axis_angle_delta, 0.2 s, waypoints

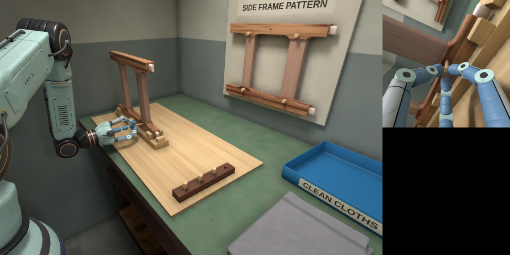R 434 267 77, 99 -16 0, 2 10 -99, 8, tips 0 -13 145, 11 6 145, -10 6 145. Base. Camera 24 -461 467, 64 62 -45, 69 -72 -1

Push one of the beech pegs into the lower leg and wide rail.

position: 0.2 0.0 -0.1; rotation: -0.99 0.15 0.00 25.5; gripper: 0.0; thumb: 0.0 1.0 -0.5; index: -1.2 -0.7 -0.8; middle: 1.3 -0.7 -0.8
base: 0.0 0.0 0.0
